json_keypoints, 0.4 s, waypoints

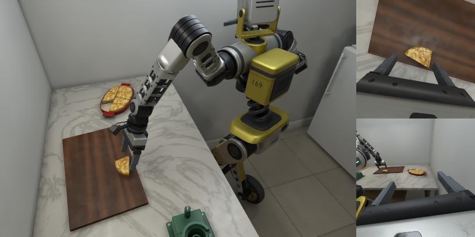R 314 -199 289, 31 95 -7, 94 -30 17, 110. L 78 589 75, 2 36 -93, 97 -23 -6, 92. Base. Camera -505 843 760, 59 -50 -64, -64 -77 0
{"right": {"points": [275.9, -313.1, 297.3, 252.6, -180.0, 277.5, 374.6, -218.9, 300.3]}, "left": {"points": [75.6, 546.3, 186.7, 133.0, 576.5, 71.2, 24.0, 601.9, 78.2]}, "base": [0.0, 0.0, 0.000]}

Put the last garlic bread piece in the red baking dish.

{"right": {"points": [276.0, -313.0, 297.3, 252.7, -180.0, 277.5, 374.7, -218.7, 300.2]}, "left": {"points": [84.0, 598.6, 173.1, 139.7, 592.2, 53.1, 29.3, 612.1, 53.2]}}
